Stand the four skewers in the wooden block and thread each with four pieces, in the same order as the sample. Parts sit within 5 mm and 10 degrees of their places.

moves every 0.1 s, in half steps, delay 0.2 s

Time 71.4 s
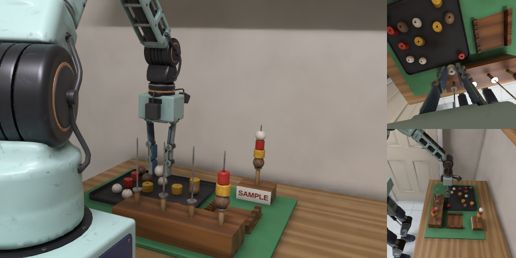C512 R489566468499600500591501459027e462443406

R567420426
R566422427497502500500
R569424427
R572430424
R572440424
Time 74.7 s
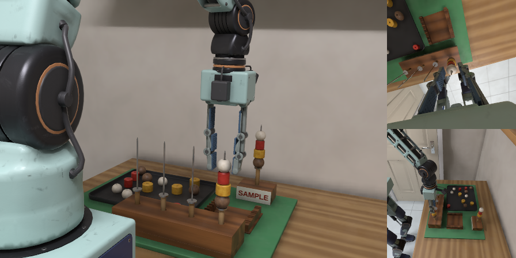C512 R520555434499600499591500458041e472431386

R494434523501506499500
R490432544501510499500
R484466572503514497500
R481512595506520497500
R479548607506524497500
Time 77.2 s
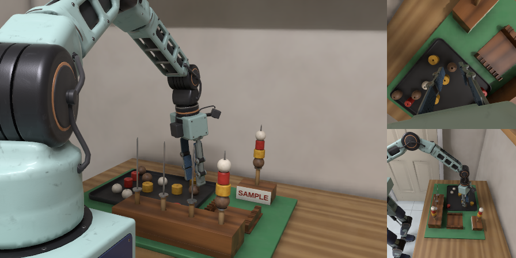C512 R506588503513599509558500419044e463475430

R500538500
R500532500
R500522500501500499500
R500512500
hold
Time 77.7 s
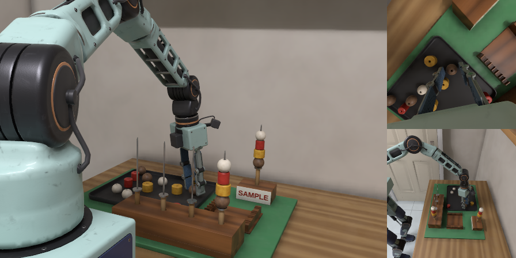C512 R506596503513599509558500419044e463479431

hold
R500500500500500500483
hold
hold
hold
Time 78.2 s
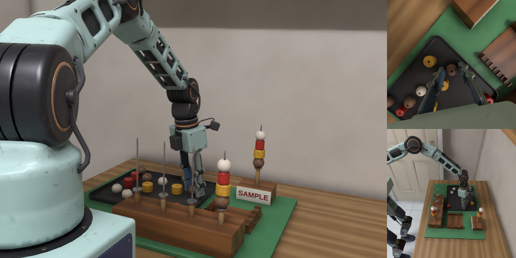C512 R506596503513599509558500419031e463480432

hold
hold
R500476500500500500497
R500448497
R500414486500494500500
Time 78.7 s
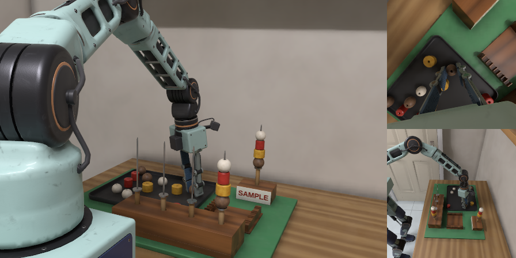C512 R506595503513599509558500419029e463478431

R499392470500488500500
R499386445500482500500
R499396422499478501500
R498410407497478500500
R498422395497480500500
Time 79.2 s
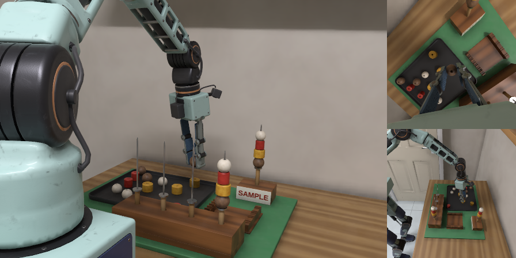C512 R506568492512599512568501427029e462454417

R497432388497484500500
R497436383497488500500
R496440381
R497446385
R498458404
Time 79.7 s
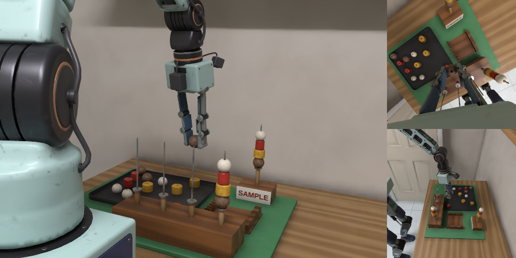C512 R505547458511598514577500436029e461431388

R498470424
R498484449
R499492467
R502498482
R502502490
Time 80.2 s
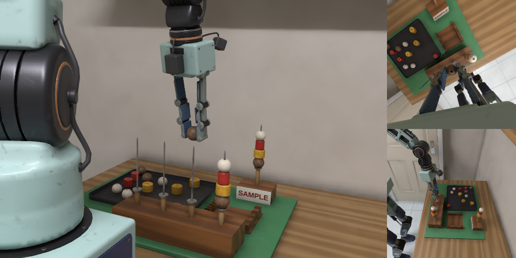C512 R504541443511599513577500436029e461424370

hold
hold
hold
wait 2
R499506499
R499512499
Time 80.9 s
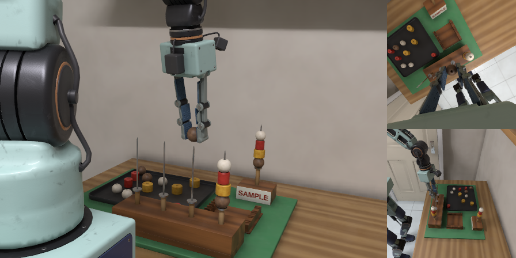C512 R504541442511599512577500436029e461424369

R499514499
R500518497
R501530499
R501546501
R500562500
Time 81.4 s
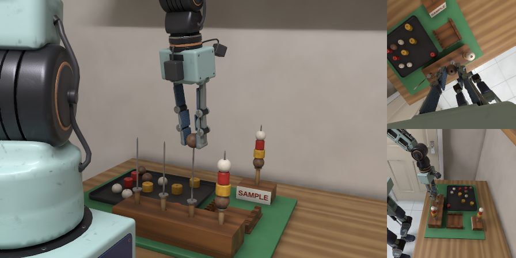C512 R504546441510599512577500436029e461425372

R499576499
R500580500e504524561
R500580500
R500568500
R500552500
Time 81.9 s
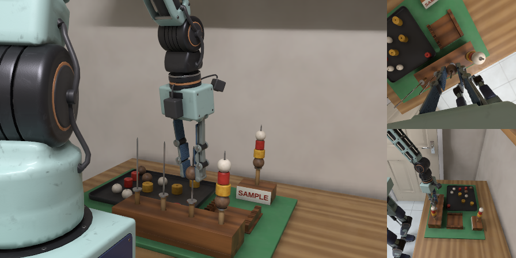C512 R504567441511599512577499436029e462431387

R499530499
R499512499500500500515
R500502500
hold
R500500500
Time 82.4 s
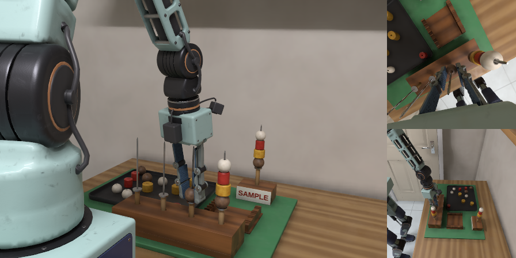C512 R504574441511599512577499436038e465434393

hold
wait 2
R500476500
R500446500
R500410500
R500386500
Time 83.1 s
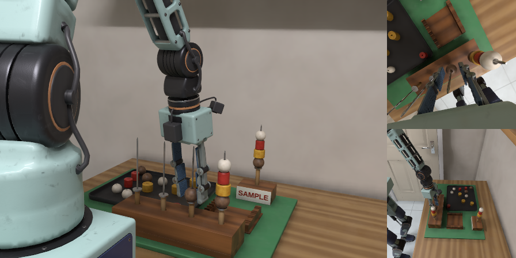C512 R504571441511599512577499436044e463431389

R499384504
R498398513
R495442541
R489486572
R482532596496498501500
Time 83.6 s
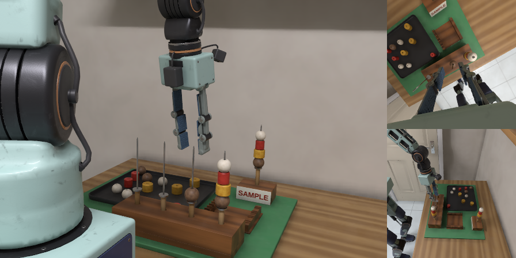C512 R504543443511599513577500436044e460425373

R482562607497494503500
R483580609497494503500
R483582603497494503500
R480584603499494504500
R483586603500494503500
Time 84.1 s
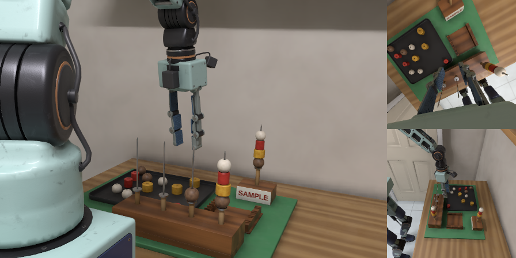C512 R499558473508599508579499439044e459440402

R485588602500494503500
R485586596500496503500
R486574580500496503500
R491558559
R494540540
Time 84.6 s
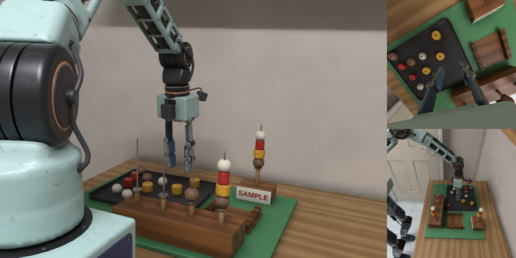C512 R495579497505600505582499442044e463466425

R495526524
R498516513
R500510506
R500506503
hold
